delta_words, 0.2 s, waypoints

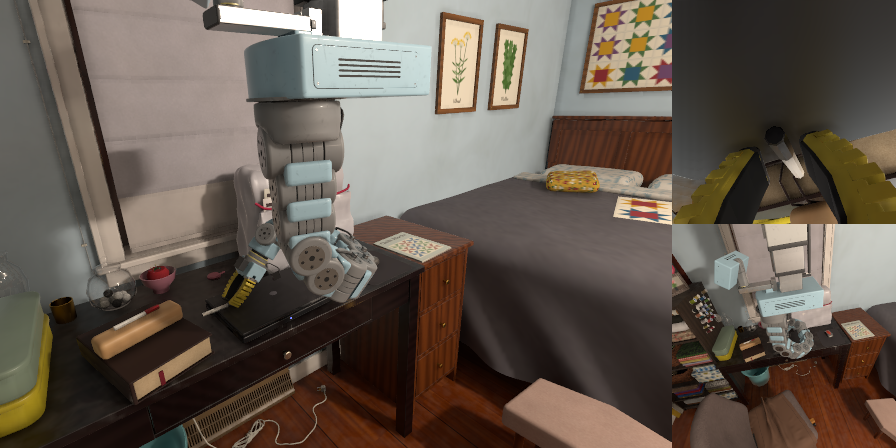R -332 548 921, -53 73 -43, 63 0 -78, 26. Base. Camera 596, -1 32 95, 100 3 0

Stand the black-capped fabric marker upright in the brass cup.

R down 2 ccw 1 close 1 B500501500
